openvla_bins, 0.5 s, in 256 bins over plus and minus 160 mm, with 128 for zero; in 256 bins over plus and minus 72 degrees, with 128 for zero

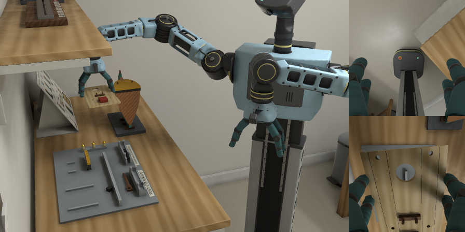R -312 -102 1532, 1 91 42, 95 -14 29, 106, tips 18 -62 131, 19 61 132, -19 64 131, -19 -60 132. L 230 79 1058, 1 91 41, -90 -17 39, 112, tips 19 66 131, 19 -66 131, -19 -66 131, -19 66 131. Base. Camera 822, -1 -91 -41

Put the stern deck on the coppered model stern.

128 128 128 128 128 128 208 128 128 128 128 128 128 128 128 128 128 128 128 128 128 128 128 128 128 255 128 128 128 128 128 128 128 128 128 128 128 128 17 105 128
